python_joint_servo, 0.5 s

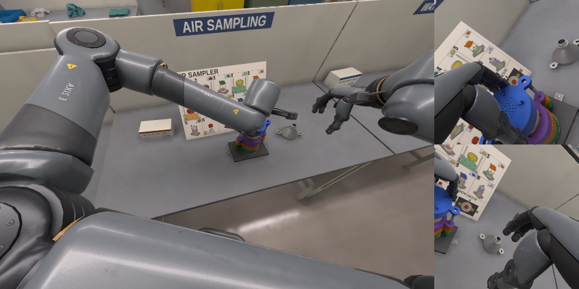R joints 38 103 -30 139 76 -58 52, 503 -244 274, 1 0 -100, 98 18 1, 70, tips 17 3 123, 28 90 124, 6 90 125, -13 40 67. L joints 94 43 -93 117 52 -73 100, 536 -54 180, 1 1 -100, -100 7 -1, 81, tips 17 3 125, 28 -95 127, 6 -93 125, -14 -42 56. Torso joints 725. Base. Camera 122 14 590, 57 12 -81, 20 -98 0
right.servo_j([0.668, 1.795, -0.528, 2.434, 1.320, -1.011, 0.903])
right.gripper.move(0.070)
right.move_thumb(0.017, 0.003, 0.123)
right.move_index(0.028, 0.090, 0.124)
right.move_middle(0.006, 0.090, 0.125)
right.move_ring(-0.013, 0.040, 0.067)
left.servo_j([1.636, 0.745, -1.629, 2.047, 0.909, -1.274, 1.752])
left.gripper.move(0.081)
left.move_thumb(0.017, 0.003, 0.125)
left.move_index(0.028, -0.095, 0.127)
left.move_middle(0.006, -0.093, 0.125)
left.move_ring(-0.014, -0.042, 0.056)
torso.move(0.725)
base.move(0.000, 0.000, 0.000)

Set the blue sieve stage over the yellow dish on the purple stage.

right.servo_j([0.666, 1.798, -0.527, 2.434, 1.322, -1.008, 0.903])
right.gripper.move(0.071)
right.move_index(0.027, 0.090, 0.124)
left.servo_j([1.594, 0.760, -1.632, 2.058, 0.850, -1.236, 1.798])
left.gripper.move(0.066)
left.move_thumb(0.017, -0.013, 0.127)
left.move_index(0.028, -0.092, 0.127)
left.move_middle(0.006, -0.080, 0.124)
left.move_ring(-0.013, -0.042, 0.056)
